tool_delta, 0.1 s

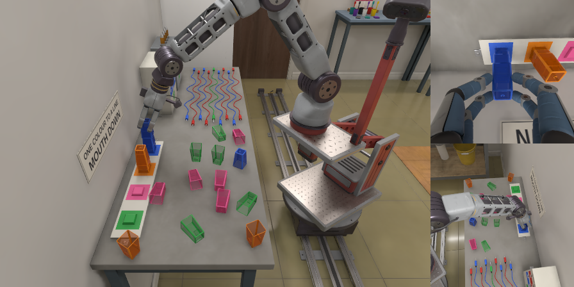R -252 544 831, -42 91 -1, 1 -1 -100, 32, tips 18 -23 147, 18 24 147, -18 23 147, -18 -22 147. Base. Camera 680, 0 61 79, 100 0 0

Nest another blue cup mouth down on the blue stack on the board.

R507500515500500500485t500505499i500493498m500493498r500508498 B500500500
